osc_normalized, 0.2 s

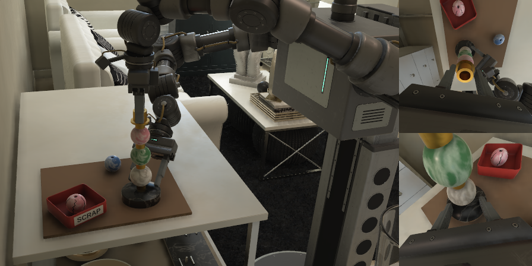R 593 -8 850, 48 60 -64, 78 -62 0, 62. L 607 9 1049, 0 0 -100, -29 -96 0, 44. Base. Camera 852 989 1483, -34 -83 -43, -93 36 4

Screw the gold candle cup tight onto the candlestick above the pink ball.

[0.000, 0.000, 0.000, 0.000, 0.000, 0.000, -0.13, 0.000, 0.004, 0.004, 0.000, 0.000, 0.656, 0.19, 0.000, 0.000, 0.000]
